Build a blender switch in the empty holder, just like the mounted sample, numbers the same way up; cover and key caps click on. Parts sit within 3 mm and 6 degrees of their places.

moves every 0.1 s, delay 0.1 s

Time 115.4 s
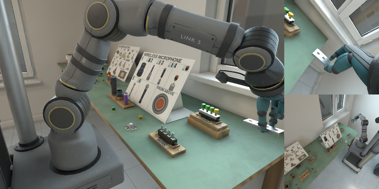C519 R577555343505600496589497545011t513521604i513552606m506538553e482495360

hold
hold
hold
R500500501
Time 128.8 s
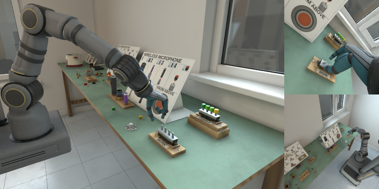C519 R512571394503600501595497532015t512520605i513559605m506536563e422492400

R469496533500528500500
R478500532500525500500
R484503531501523500500
R487504531501522500500
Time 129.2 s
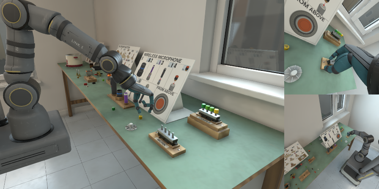C519 R502570404503600500600497502014t512521605i513558605m506536563e406487402

R488506534500523499500
R491510541499528499500
R493515548499532498500
R496520552499533498500e520509540
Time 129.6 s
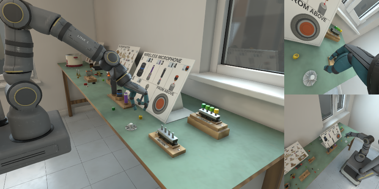C519 R497573418502600499596497472014t512521605i513558605m506536563e405487406

R497524553499530498500
R498525542500522498500
R498524527500514499500
R499518512
